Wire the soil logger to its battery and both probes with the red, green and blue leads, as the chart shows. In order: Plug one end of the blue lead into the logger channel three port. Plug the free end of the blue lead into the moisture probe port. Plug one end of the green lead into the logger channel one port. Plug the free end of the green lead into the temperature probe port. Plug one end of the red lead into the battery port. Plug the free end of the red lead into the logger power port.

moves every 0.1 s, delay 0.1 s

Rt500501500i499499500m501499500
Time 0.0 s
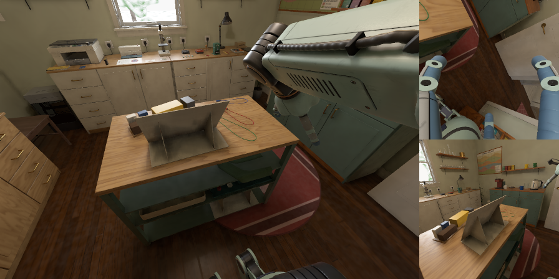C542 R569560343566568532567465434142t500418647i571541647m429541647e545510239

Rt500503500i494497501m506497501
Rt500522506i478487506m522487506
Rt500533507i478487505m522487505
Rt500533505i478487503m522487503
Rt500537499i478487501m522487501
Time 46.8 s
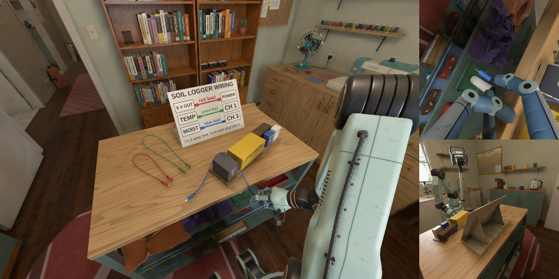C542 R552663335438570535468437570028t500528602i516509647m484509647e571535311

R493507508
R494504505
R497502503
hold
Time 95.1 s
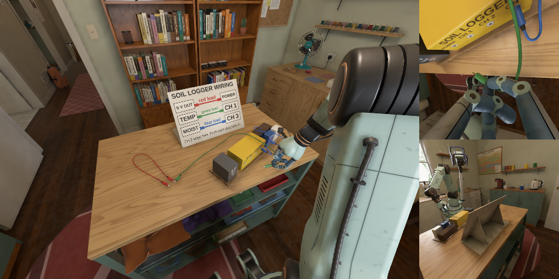C542 R570632359463593509590538477012t500529602i507501643m494501643e554521295

R491507501500518500500
R491507502500518500500
R491507503500518500500
R491506503500517500500
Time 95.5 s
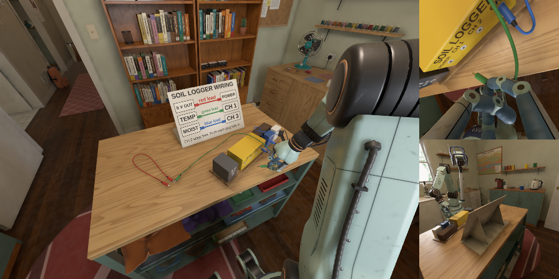C542 R566635360468593519580538453012t500529602i507501643m494501643e552519293

R491505502500516500500
R493505502500514500500
R494504502500511500500
R495503502500509500500
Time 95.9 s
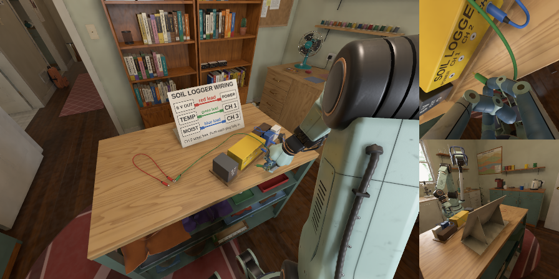C542 R563638362472593526567538436012t500528602i507501643m494502643e549519291

R496502501500506499500
hold
R500500500500501500500
hold
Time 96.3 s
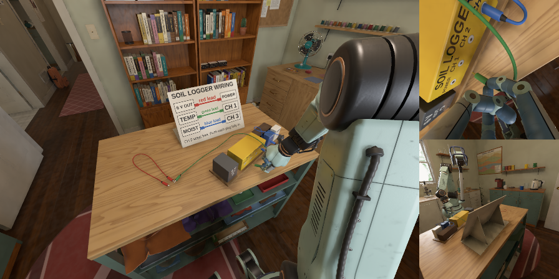C542 R561638362475593528563537432012t500529602i507501643m494502643e548518291

hold
R499500500502501502500
R499500500504503503500
R500500500505504504500
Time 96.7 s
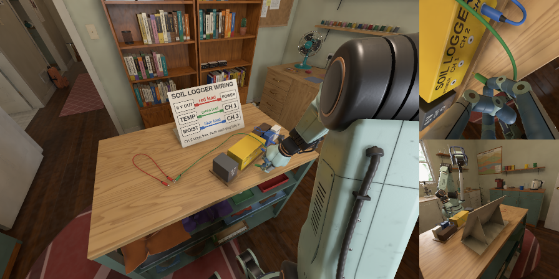C542 R561638362474592530561540431012t500529602i507501643m494502643e549518290

R500499500505505504500
R500500500505505504500
R500500500505505504500
R500500499505505504500
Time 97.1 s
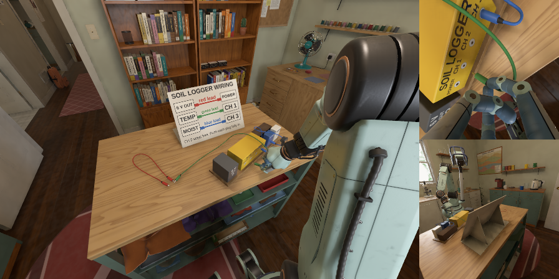C542 R561638362471588538553548430012t500529602i507501643m494502643e549518290

R499500500506505504500
R499500500506505504500
R500500499505505504500
R500500499506505504500
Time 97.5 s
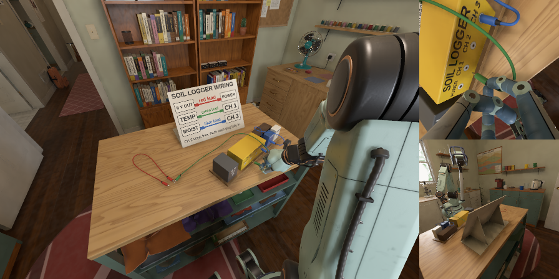C542 R561638363469582548545557431012t500529602i507501643m494502643e550518289

R499500500506505503500
R499500500505505503500
R500500500504504502500
hold
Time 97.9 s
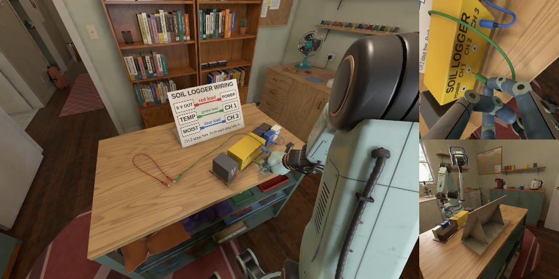C542 R561638363469576556537564433012t500528602i507501643m494502643e550518289

hold
hold
R498500502501500501500
R496501504502499501500
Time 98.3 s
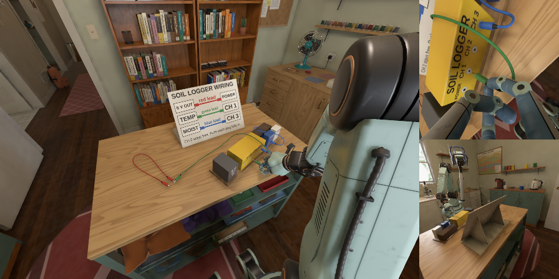C542 R561638363469575558536566434012t500529602i507501643m494502643e550518290

R496501505
R497500504
R497500502
R497500502
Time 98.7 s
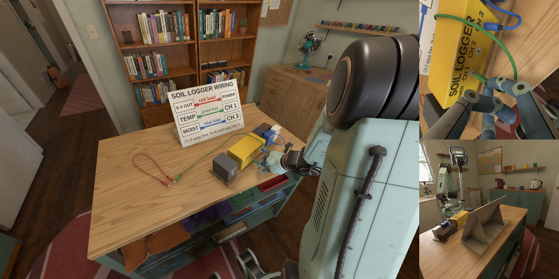C542 R559638365468574559536567435012t500529602i507501643m494502643e550518291

hold
hold
hold
R498500502
R497499504
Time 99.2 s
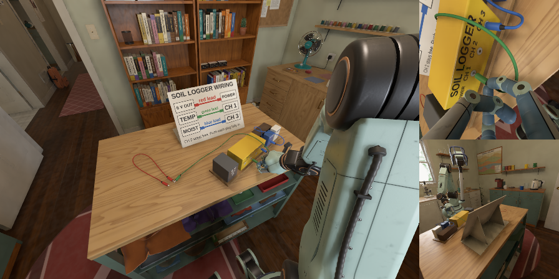C542 R559638365468574559536567435012t500529602i507501643m494502643e550518291

R496499505
R495499505t500500501
R495499505
R495499506m508496495
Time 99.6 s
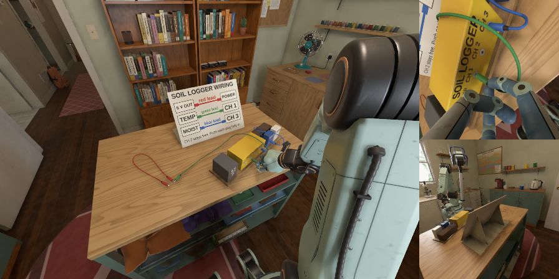C542 R557637367468575558536567435013t500529602i508503644m494504644e549518291

R495499507i490496494
R494499507i489495494m507494495
R494499507t500500499
R494499507
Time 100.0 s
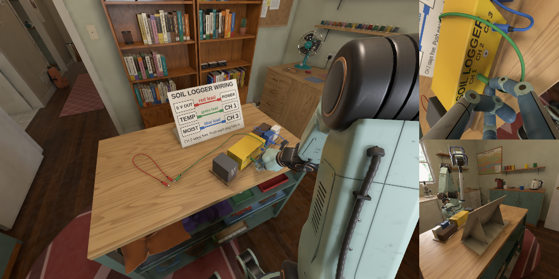C542 R556637368468575558536566434015t500529603i508505644m495506644e548518291

hold
hold
R498501504
R500502501t500500501
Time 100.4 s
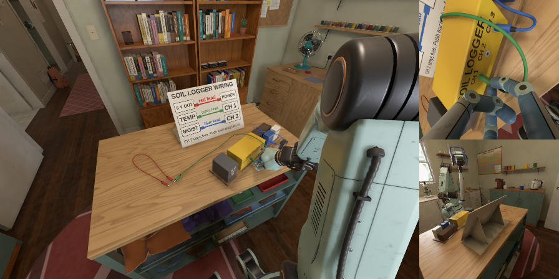C541 R555637368468575558536566434016t500529602i509505645m495508643e548518291

R501503500
R502502499i488497494
Ri489499494m507495496
hold
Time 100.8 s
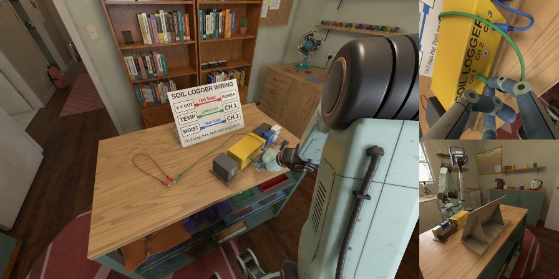C542 R556637367468575558536567435013t500529603i508501644m494504643e549518291

R500500500
hold
Rt500499498i509505501m492505501
Rt500499499i509505499m491505499
Ri509505499m491506499
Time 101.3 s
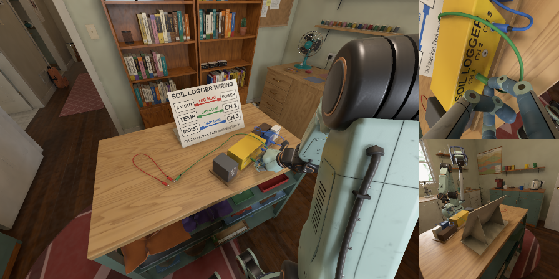C542 R556637367468574559536567435019t500528601i512504644m490506643e549518291

Rt500500501i510506501m490506501
Ri504504503m495503503
Ri501503504m498501504
Ri498501502
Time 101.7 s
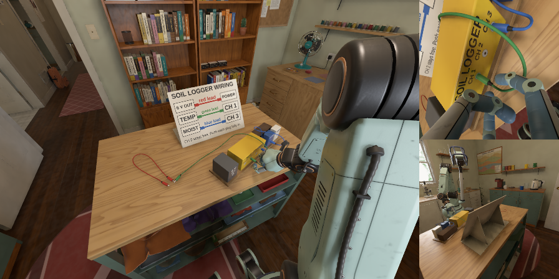C542 R556637367468574559536567435031t500528602i519509646m482511645e549518291

Ri498500501
hold
Rm501499500
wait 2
R503494498
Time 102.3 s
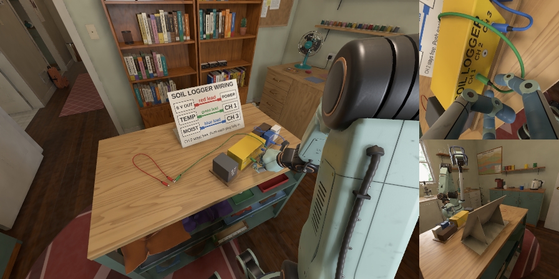C542 R556637367468574559536567435028t500528602i517509647m483510646e549518291

R506486496
R510478494
R511473493500499500500
R510474493499497500500
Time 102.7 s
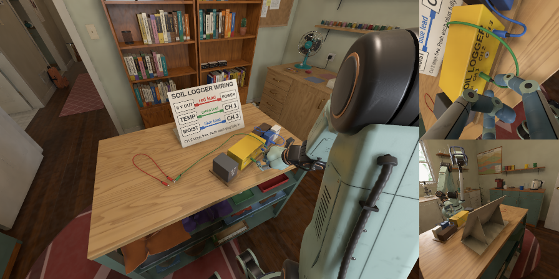C542 R560629365468574559536567435028t500528602i517509647m483509646e548515284

R507478495498493500500
R500482497498487499500
R492485498497482498500
R477486498496476497500
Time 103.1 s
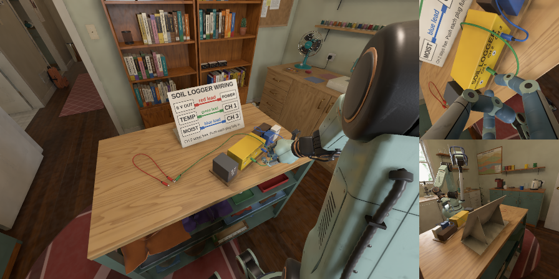C542 R560620363460577550549564441028t500528602i517509647m484509646e547514280

R462486499496470497500
R450488499497468496500
R443492500498468496500
R438496500498468497500
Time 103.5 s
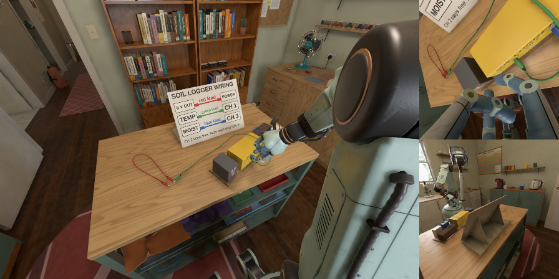C542 R540616362448582524575557466028t500528602i517509647m484509646e544514281

R437499500498469497500
R437502500499470497500
R437504500500471497500
R437507500500471497500
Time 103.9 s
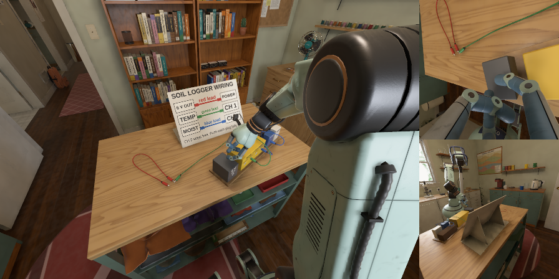C542 R512616361449586498586551502028t500528602i517509647m484509646e539517288

R437510501501471497500
R437514500501469497500
R439517499502469497500
R444522499503468497500
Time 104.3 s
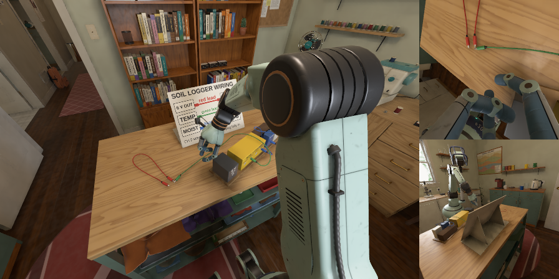C542 R486622360460589478579545542028t500528602i517509647m484509646e530525300

R450527499503468497500
R463528498503472498500
R476527498503477499500
R487521498503483499500
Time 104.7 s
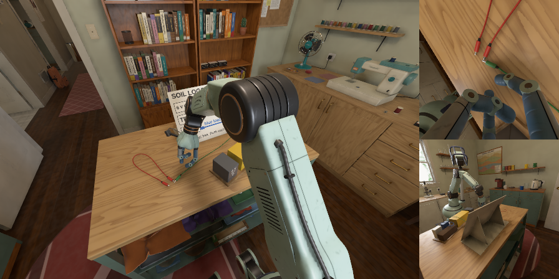C542 R469634359476592468555540573028t500528602i517509647m484509646e518537309

R494516498502488499500
R498508499501494500500
R500503500
hold
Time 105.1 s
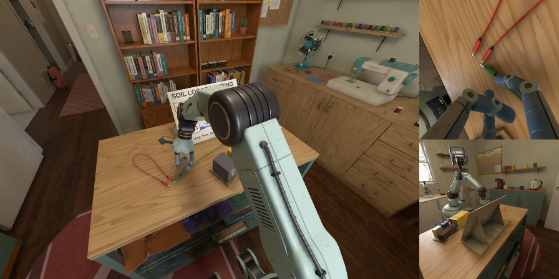C542 R468638359481592467547538580028t500528602i517509647m484509646e515540311

hold
Ri495498500m505497500
hold
hold
Rm502499500
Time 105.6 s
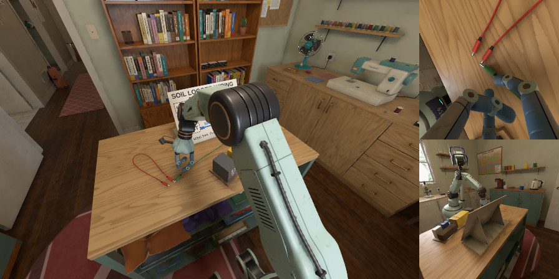C542 R468638359481592467547538579022t500528602i513508647m488507646e515540311

Ri499499500
hold
hold
hold
hold
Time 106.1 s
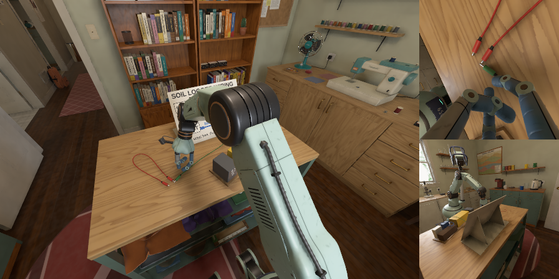C542 R468638359481592467547538579021t500528602i512507647m488507647e515539311

R498509499
R497517498
R497520498t500500499
R497518498
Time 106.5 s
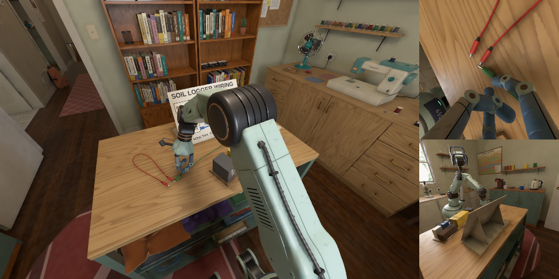C542 R467643358481592467547538579021t500528602i512507647m488507647e514542313

R498514499501499500500
R499509500t500500501
R500504500500500500500
hold
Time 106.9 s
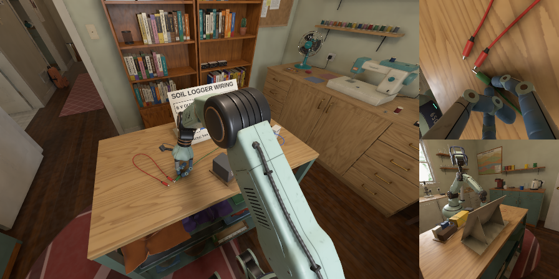C542 R466648358481593468547537580021t500528602i512506646m488507647e513544314

hold
Rm516491489
Rt500500499i483491489
Ri481490488
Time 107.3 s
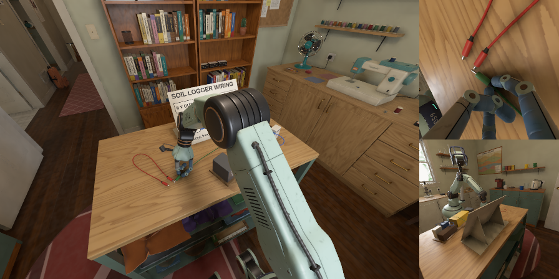C542 R466648358481593468547538580015t500528603i512506646m495503642e513544314

Rt500500499i480492488m514493489
Ri480495487m519495486
Ri479498486
Rt500500501i478499486
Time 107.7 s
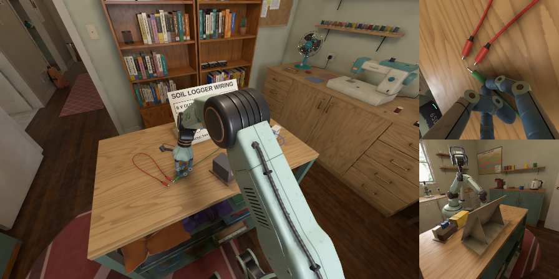C542 R466648358481593468547538580012t500528601i506499642m493498642e513544314

hold
Rm521496485
hold
hold
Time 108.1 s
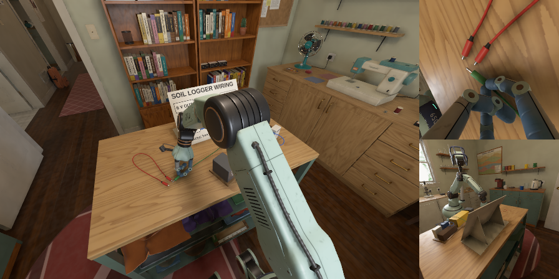C542 R466648358481593468547538580011t500528602i505499642m493498642e513544314

hold
R501494500
R501486500
R502479501
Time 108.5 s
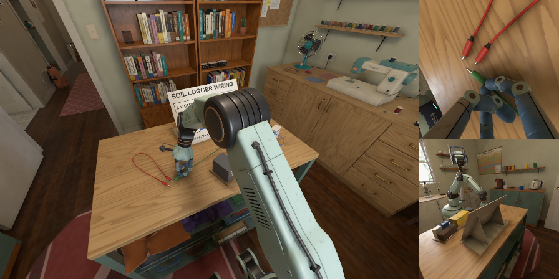C542 R467647358481593467547538580011t500528602i505499642m493498642e513542313

R504476502
R504479502
R503484502
R502491501
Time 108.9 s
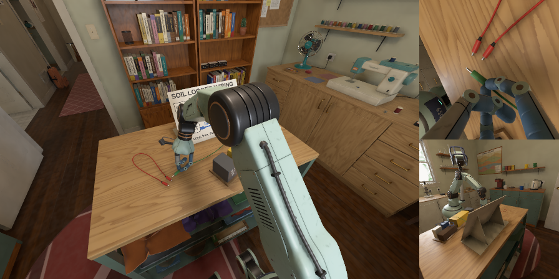C542 R468637359481593468547538580011t500528602i505499642m493498642e515539310

hold
hold
hold
R500509500
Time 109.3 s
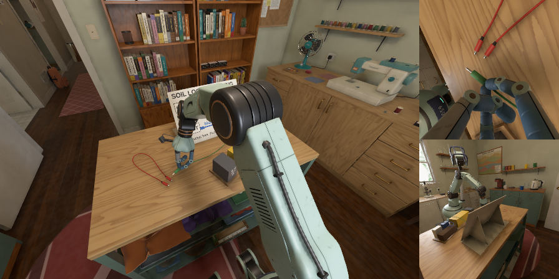C542 R468636359481593468547538580011t500528602i505499642m493498642e516538310

R500518500
R500524500
R500523500
R500519500
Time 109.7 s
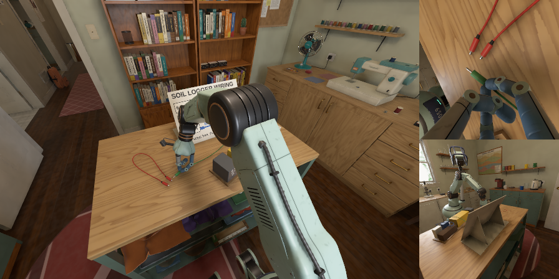C542 R468644359481593467547538580011t500528602i505499642m493498642e514542313

R500512500
R500506500
hold
hold
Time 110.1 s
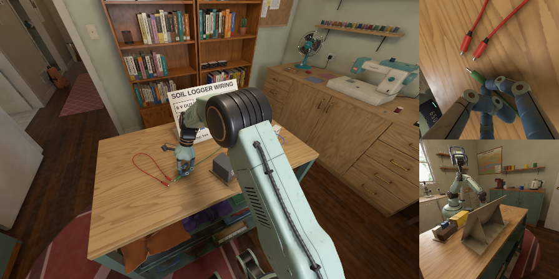C542 R468648359481593467547538580011t500528602i505499642m493498642e513543314

hold
Rt500500498i501503500m500502499
Ri513507504m487507504
Rt500500499i513507503m487507503
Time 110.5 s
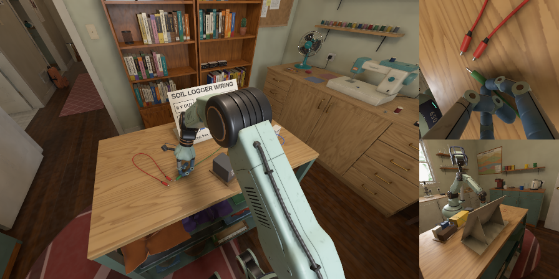C542 R468648359481593468547538580014t500528601i507501642m491499642e514543314

Rt500500501i515507504m485508504
Ri502503502m499504502
Ri496501501m505502501
Rt500500501i493499501m508500501
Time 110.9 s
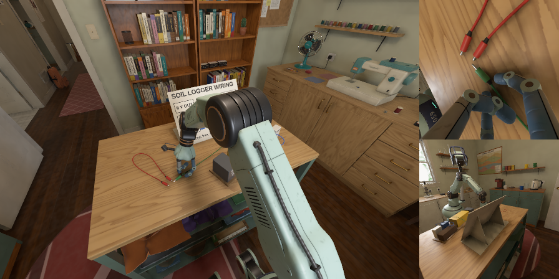C542 R468648359481593468547538580028t500528602i517507646m482507646e514543314

Rm506500500
Rm504500500
hold
hold
R500500500500501500500
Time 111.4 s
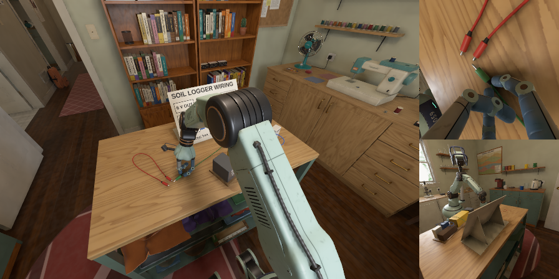C542 R468648359481593468547538580021t500528602i512506647m488507646e514543314

R499501500500502500500i500501500
R499501499500503500500
R500500499500503500500i500501500
R500500499500503500500
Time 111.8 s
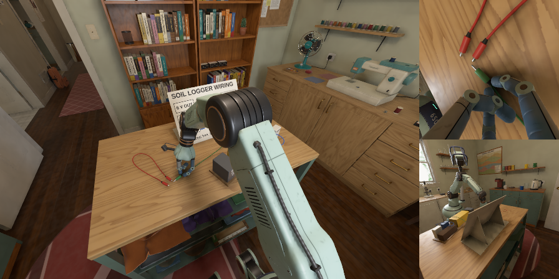C542 R468648359480593468549538578021t500528603i512506646m488507646e514543314

R500501500500503500500i500502501
R500501500500502500500
R500501500500502500500i501502501
R499501499500503500500
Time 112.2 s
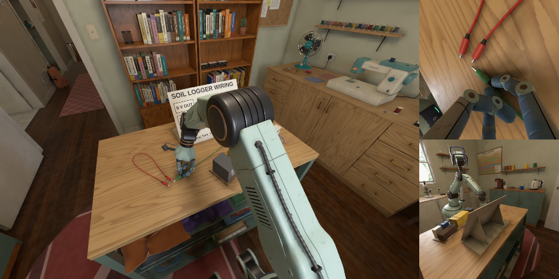C542 R468648359479593469552538576020t500528602i511506646m488506646e514542313

R499501499500503500500i502503502
R500501499500503500500t500500499i503503502m500501501
R500501499500503500500i504503502
R499502499500502500500t500500499i505503502
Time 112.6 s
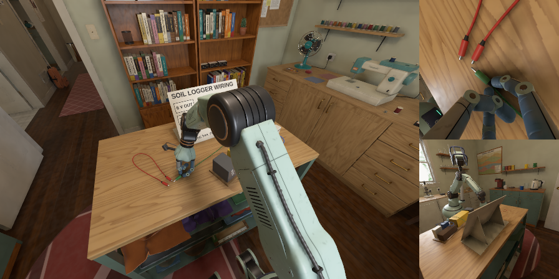C542 R468648358477593470556538574020t500528602i511507647m488507647e515541313

R499502499500502500500
R499502499499503500500m499500500
R499502499499503500500t500500501i505502502
R499502499500503499500
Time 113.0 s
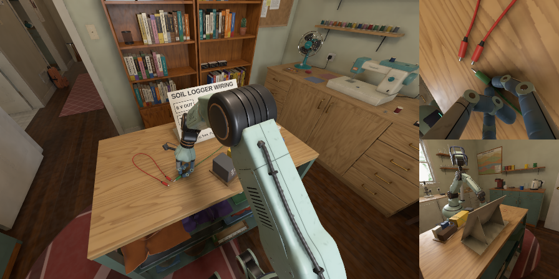C542 R468648358476593471559538572021t500528601i511507646m489507647e515541313

Ri506501502
R499502499500501500500i506500502
hold
R500502500t500500499
